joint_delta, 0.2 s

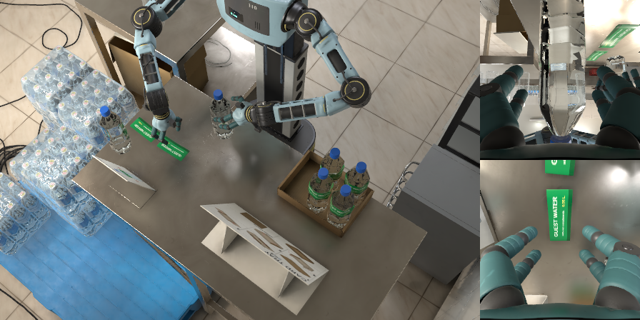R joints 75 16 -89 67 78 -81 -130, 544 -67 122, 0 0 -100, -100 -2 0, 56, tips 18 -36 131, 19 36 131, -19 36 131, -19 -36 131. L joints 58 69 -86 122 -68 36 28, 365 84 168, 2 -79 -61, 100 2 0, 93, tips 19 55 131, 19 -55 131, -19 -55 131, -19 55 131. Torso joints 836. Base. Camera 1164 836 1840, -35 -31 -88, -59 80 -5

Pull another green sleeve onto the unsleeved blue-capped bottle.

R500500500501500500500501t500500500i500500500m500500500r500500500 L488535513497545518443501t500500500i500500500m500500500r500500500 B500500500
